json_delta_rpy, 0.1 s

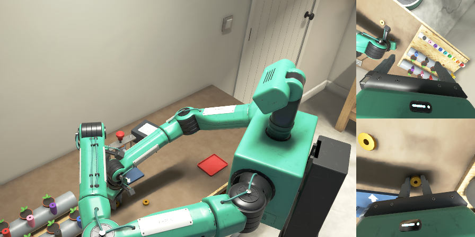R 621 69 14, 0 0 -100, 7 100 0, 28. L 585 242 350, 0 0 -100, 0 100 0, 110. Base. Camera 14 989 1346, 28 -74 -61, -91 -41 7

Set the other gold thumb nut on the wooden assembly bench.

{"right": {"grip": 0.39}}
